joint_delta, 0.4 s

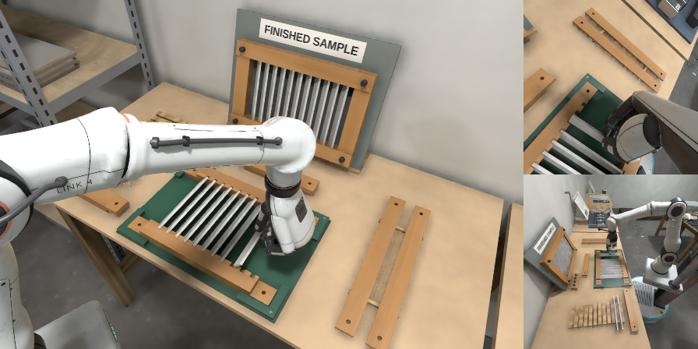R joints -3 13 103 -23 76 46, 558 70 69, -28 52 -81, 35 -73 -59, 0, tips 21 55 176, 35 76 178, 10 77 178, -15 61 79, -31 60 73. Torso joints 403. Base. Camera 283 -320 736, 40 58 -71, 82 -57 0

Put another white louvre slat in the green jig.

R490502503486500527500t506529488i496486494m498485492r500500500l501500500 B500500500
